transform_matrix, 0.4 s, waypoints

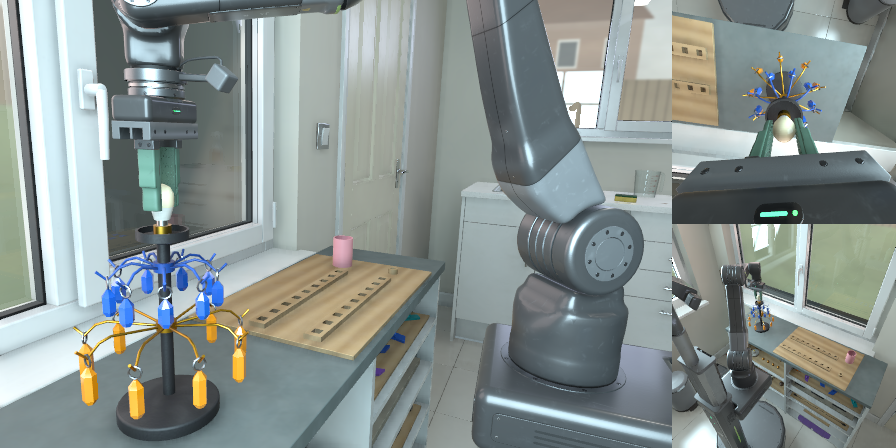R 557 253 291, 0 0 -100, -18 98 0, 29. Base. Camera 153 710 381, 34 -92 -19, -93 -36 3
matrix: -0.983 -0.181 0.003 0.557 -0.181 0.983 -0.002 0.253 -0.002 -0.003 -1.000 0.291; gripper: 0.029
base: 0.000 0.000 0.000

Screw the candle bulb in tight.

matrix: -0.780 0.626 0.000 0.557 0.626 0.780 -0.004 0.253 -0.003 -0.004 -1.000 0.290; gripper: 0.027
